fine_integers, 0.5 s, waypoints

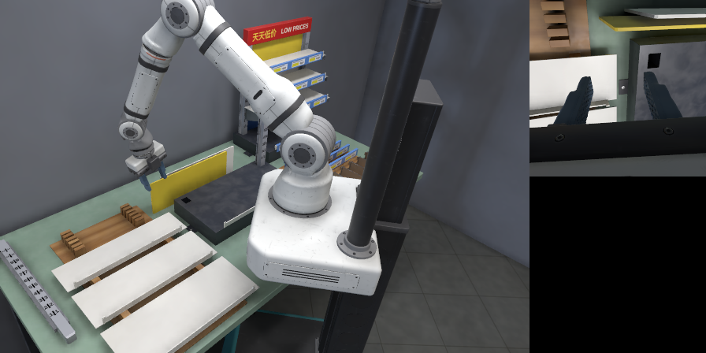R 506 -156 165, -15 -20 -97, -51 -82 25, 54. Base. Camera 103 861 937, 5 -82 -57, -99 -12 8
50629,-15567,16508,27913,-8002,-1304,5377,0,0,0

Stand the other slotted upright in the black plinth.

59113,1529,13800,27917,-10565,-5143,5377,-21,0,-1
